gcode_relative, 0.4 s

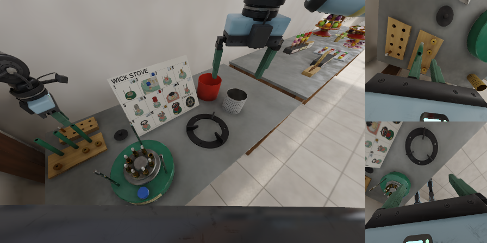R 499 -146 373, 0 0 -100, 0 -100 0, 110. L 479 449 191, 0 0 -100, -70 -71 0, 23. Base. Camera 183 1 545, 64 0 -77, 1 -100 0

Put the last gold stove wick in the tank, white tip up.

T2 G91 G1 X31.9 Y79.5 Z-37.9 A-0.1 B0.0 C5.2 S22.9
